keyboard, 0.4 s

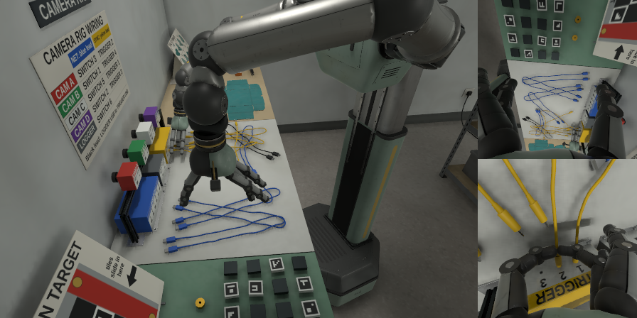R -318 762 1080, -15 94 -31, 5 -31 -95, 0, tips 0 -10 129, 23 78 144, 0 7 131, -23 78 145. L -71 456 442, -1 100 0, -100 -1 -6, 126, tips 0 76 145, 23 -102 129, 0 -74 147, -23 -102 129. Base. Camera 791, -3 62 78, 100 5 0

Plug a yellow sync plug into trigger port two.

R> a11 r2 s1
